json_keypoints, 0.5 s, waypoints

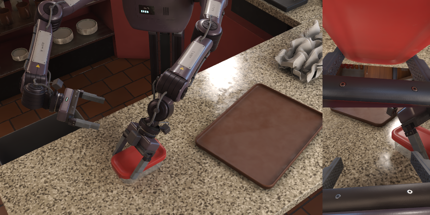R 654 -91 132, -14 93 -34, 99 15 0, 110. L 791 29 63, 47 -46 -75, 70 71 0, 97. Camera 1506 298 1023, -71 -15 -69, -18 98 -2
{"right": {"points": [671.5, -202.8, 172.9, 589.9, -101.5, 131.6, 718.3, -81.4, 131.7]}, "left": {"points": [734.4, 84.7, 152.7, 832.4, 70.7, 63.1, 750.3, -12.9, 62.9]}}

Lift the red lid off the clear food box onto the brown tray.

{"right": {"points": [670.9, -201.1, 173.0, 589.3, -99.8, 131.7, 717.8, -79.8, 131.8]}, "left": {"points": [682.0, 90.9, 161.5, 767.5, 46.7, 72.0, 673.5, -4.9, 72.0]}}
